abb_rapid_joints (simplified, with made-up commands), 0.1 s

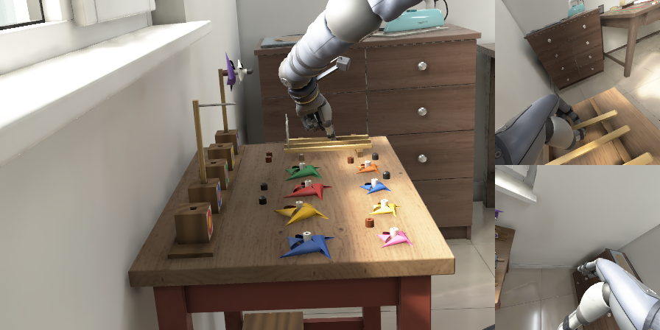R joints 77 49 -50 113 61 -99 50, 545 -226 419, 0 0 -100, 100 0 0, 96, tips 15 -12 123, 21 106 124, 4 106 125, -13 107 122, -28 104 102. L joints 57 24 -84 57 108 -42 -36, 568 61 21, -26 -19 -95, -59 81 0, 0, tips 15 -37 124, 16 -56 125, 6 -44 69, -10 -41 61, -21 -40 55. Torso joints 717. Base. Camera -214 1243 393, 64 -71 -29, -76 -65 -8
T_ROB_R: MoveAbsJ [76.5,49.3,-50.5,112.6,60.8,-98.7,49.9], v10, fine, tool0;
T_ROB_R: g_MoveTo 96.0;
T_ROB_R: Set_thumb [14.9,-12.1,123.1];
T_ROB_R: Set_index [21.1,105.6,124.2];
T_ROB_R: Set_middle [4.0,106.3,125.3];
T_ROB_R: Set_ring [-12.5,106.7,121.6];
T_ROB_R: Set_little [-28.2,104.4,102.2];
T_ROB_L: MoveAbsJ [56.6,24.1,-84.1,57.0,108.4,-41.7,-36.4], v10, fine, tool0;
T_ROB_L: g_MoveTo 0.0;
T_ROB_L: Set_thumb [14.8,-36.9,124.3];
T_ROB_L: Set_index [16.0,-56.0,125.4];
T_ROB_L: Set_middle [6.3,-43.7,69.4];
T_ROB_L: Set_ring [-9.9,-40.7,61.2];
T_ROB_L: Set_little [-21.0,-40.3,55.4];
Set_torso [717.2];
Set_base [0.0,0.0,0.0];

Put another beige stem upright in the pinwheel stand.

T_ROB_R: Set_thumb [14.9,-12.0,123.1];
T_ROB_L: Set_thumb [16.0,-47.4,120.9];
T_ROB_L: Set_index [17.4,-46.5,121.9];
T_ROB_L: Set_middle [6.3,-43.7,66.4];
T_ROB_L: Set_ring [-9.9,-40.7,59.1];
T_ROB_L: Set_little [-20.3,-40.7,54.2];
